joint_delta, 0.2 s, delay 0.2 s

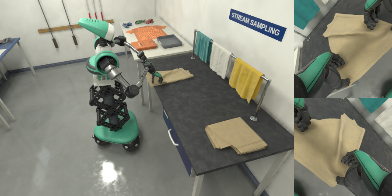R joints 38 33 -48 112 26 -85 44, 474 -89 823, -14 -2 -99, 98 14 -14, 51, tips 15 14 124, 21 79 125, 4 80 125, -12 80 121, -27 82 110. L joints 76 52 -92 117 44 -65 64, 457 118 824, -13 3 -99, -97 20 14, 50, tips 15 -14 124, 21 -79 125, 4 -79 125, -12 -80 121, -27 -82 109. Torso joints 252. Base. Camera 87 -1561 1830, 15 77 -62, 97 -24 -7

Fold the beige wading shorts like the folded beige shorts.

R490507499517497496507499t500500500i500500501m499499501r500500500l499500500 L495509499522491492511501t500500500i500499500m500500500l500500500 B500500500
